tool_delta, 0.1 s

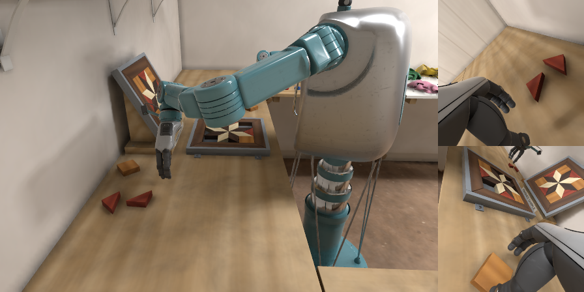R 152 474 1386, 0 100 0, -75 0 -66, 68, tips 15 5 124, 21 88 125, 4 88 125. L -156 450 712, 1 100 1, -2 -1 100, 50, tips 15 -15 124, 21 -79 125, 4 -80 125. Base. Camera 519, 0 47 88, 100 0 0

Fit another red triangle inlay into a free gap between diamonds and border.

R500500500500500500501t500500500i500500500m500500500 L529459500501500469501t500500500i500500500m500500500 B500500500
